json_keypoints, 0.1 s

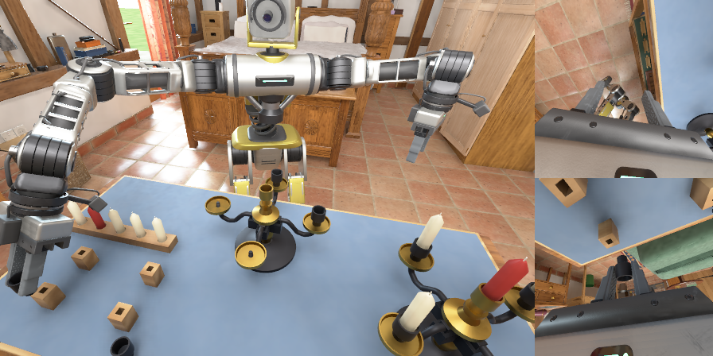R 615 -481 110, 48 -31 -82, 53 85 0, 26. L 371 340 166, 0 0 -100, 66 -75 0, 67. Base. Camera 889 -120 488, -80 10 -59, 12 99 1
{"right": {"points": [557.2, -444.3, 208.8, 602.8, -500.9, 110.5, 627.6, -461.7, 110.4]}, "left": {"points": [370.9, 340.4, 285.8, 399.1, 307.7, 165.7, 342.1, 373.2, 165.9]}, "base": [0.0, 0.0, 0.000]}

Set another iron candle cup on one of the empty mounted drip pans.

{"right": {"points": [529.2, -411.7, 226.9, 589.1, -447.2, 128.6, 596.6, -428.7, 128.6]}, "left": {"points": [370.6, 340.3, 285.8, 398.9, 307.6, 165.8, 341.9, 373.1, 165.9]}, "base": [0.0, 0.1, 0.000]}
